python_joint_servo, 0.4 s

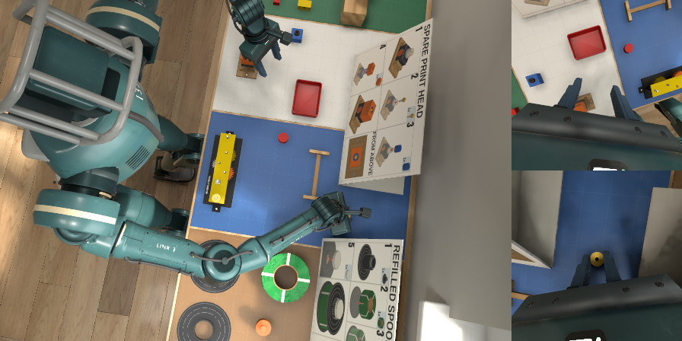R joints 75 10 -99 49 74 -48 -153, 663 -62 20, 42 15 -90, 34 -94 0, 23. L joints 76 84 -79 132 -100 70 20, 379 290 175, 31 -17 -94, -49 -87 -1, 54. Torso joints 373. Base. Camera 424 -274 1368, -3 22 -98, 99 16 1
right.servo_j([1.307, 0.172, -1.725, 0.847, 1.288, -0.830, -2.676])
right.gripper.move(0.023)
left.servo_j([1.320, 1.467, -1.371, 2.312, -1.749, 1.219, 0.349])
left.gripper.move(0.054)
torso.move(0.373)
base.move(0.000, 0.000, 0.000)

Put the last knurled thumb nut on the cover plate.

right.servo_j([1.381, 0.211, -1.741, 0.947, 1.308, -0.882, -2.628])
right.gripper.move(0.015)
left.servo_j([1.321, 1.467, -1.370, 2.312, -1.748, 1.220, 0.349])
